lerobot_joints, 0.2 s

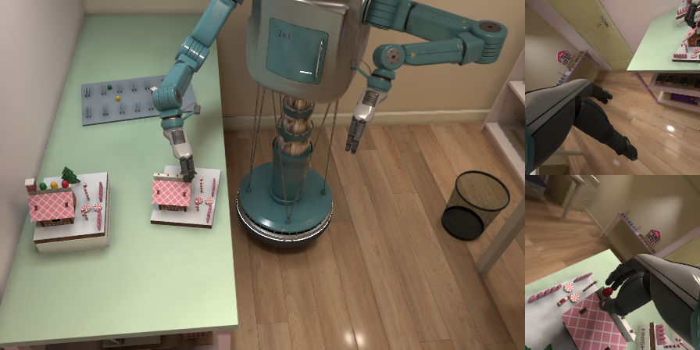R joints 45 17 -28 69 49 -60 -28, 614 -141 144, 12 8 -99, 72 68 14, 28, tips 15 25 124, 24 69 126, 7 69 126. L joints 118 78 -114 137 60 -68 66, 412 294 313, 0 0 -100, -100 0 0, 96, tips 15 12 123, 21 -106 124, 4 -106 125. Torso joints 379. Base. Camera 1407 399 1162, -64 -24 -73, -40 91 6
{"right_j1.pos": 45.2, "right_j2.pos": 16.6, "right_j3.pos": -27.6, "right_j4.pos": 69.1, "right_j5.pos": 49.2, "right_j6.pos": -59.6, "right_j7.pos": -28.2, "right_grip.pos": 30, "right_thumb_x.pos": 15.1, "right_thumb_y.pos": 25.1, "right_thumb_z.pos": 124.4, "right_index_x.pos": 24.1, "right_index_y.pos": 68.6, "right_index_z.pos": 125.6, "right_middle_x.pos": 6.9, "right_middle_y.pos": 68.5, "right_middle_z.pos": 125.5, "left_j1.pos": 118.2, "left_j2.pos": 77.5, "left_j3.pos": -113.6, "left_j4.pos": 136.6, "left_j5.pos": 60.0, "left_j6.pos": -68.1, "left_j7.pos": 65.6, "left_grip.pos": 100, "left_thumb_x.pos": 15.2, "left_thumb_y.pos": 12.0, "left_thumb_z.pos": 123.1, "left_index_x.pos": 21.2, "left_index_y.pos": -105.7, "left_index_z.pos": 124.2, "left_middle_x.pos": 4.1, "left_middle_y.pos": -106.2, "left_middle_z.pos": 125.3, "t1.pos": 378.8, "forward.pos": 0.0, "left.pos": 0.0, "turn_left.pos": 0.0}

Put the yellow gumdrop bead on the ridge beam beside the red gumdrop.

{"right_j1.pos": 45.6, "right_j2.pos": 17.6, "right_j3.pos": -27.3, "right_j4.pos": 72.3, "right_j5.pos": 48.7, "right_j6.pos": -62.0, "right_j7.pos": -25.7, "right_grip.pos": 30, "right_thumb_x.pos": 15.4, "right_thumb_y.pos": 25.7, "right_thumb_z.pos": 124.7, "right_index_x.pos": 24.0, "right_index_y.pos": 68.3, "right_index_z.pos": 125.6, "right_middle_x.pos": 6.9, "right_middle_y.pos": 68.6, "right_middle_z.pos": 125.5, "left_j1.pos": 118.2, "left_j2.pos": 77.5, "left_j3.pos": -113.6, "left_j4.pos": 136.6, "left_j5.pos": 60.0, "left_j6.pos": -68.1, "left_j7.pos": 65.6, "left_grip.pos": 100, "left_thumb_x.pos": 15.1, "left_thumb_y.pos": 12.0, "left_thumb_z.pos": 123.1, "left_index_x.pos": 21.2, "left_index_y.pos": -105.7, "left_index_z.pos": 124.2, "left_middle_x.pos": 4.1, "left_middle_y.pos": -106.2, "left_middle_z.pos": 125.3, "t1.pos": 378.8, "forward.pos": -0.1, "left.pos": 0.1, "turn_left.pos": 0.0}
